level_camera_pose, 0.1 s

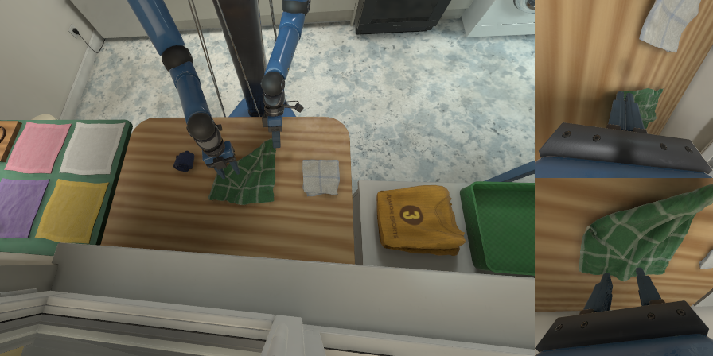R -228 778 291, 12 96 -26, 97 -5 26, 43. L -63 828 416, -2 83 -56, 3 -56 -83, 4. Base. Camera 1028, -11 94 32, 99 12 0
R443695323512596474597495526043 L484707354498583444503444417004 B500500500

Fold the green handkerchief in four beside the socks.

R444695322514596475592497539040 L484707354498583444503444417000
